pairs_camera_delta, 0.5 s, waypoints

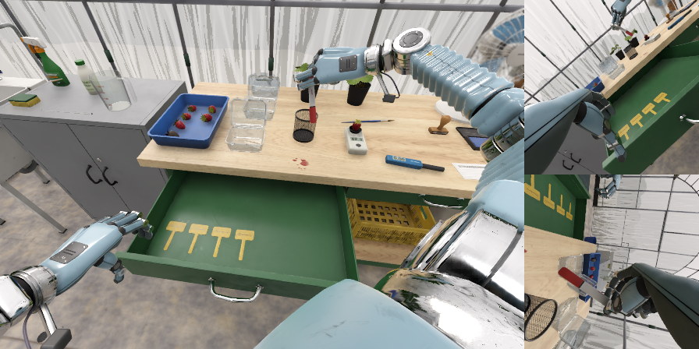R 143 -270 645, -11 -20 97, -99 10 -10, 11, tips 15 74 126, 26 101 127, 7 101 127, -10 65 58, -22 63 51. L -284 173 483, 2 64 77, -25 75 -61, 80, tips 16 -41 127, 24 -137 127, 6 -137 127, -11 -138 122, -27 -141 106. Camera 670, 0 -70 -71

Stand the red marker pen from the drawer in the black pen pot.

R: position x=+13 y=-66 z=+67 rotation rx=+11.1 ry=-0.6 rz=+1.4 grip=-11 thumb thumb_x=+2 thumb_y=+13 thumb_z=-5 index index_x=-2 index_y=-8 index_z=-2 middle middle_x=-1 middle_y=-8 middle_z=-3 ring ring_x=+0 ring_y=+1 ring_z=+0 little little_x=+0 little_y=-1 little_z=+0 | L: position x=+0 y=+0 z=+0 rotation rx=+0.0 ry=+0.1 rz=+0.0 grip=-1 thumb thumb_x=+0 thumb_y=+0 thumb_z=+0 index index_x=+0 index_y=+1 index_z=+0 middle middle_x=+0 middle_y=+0 middle_z=+0 ring ring_x=+0 ring_y=+0 ring_z=+0 little little_x=+0 little_y=-1 little_z=+0
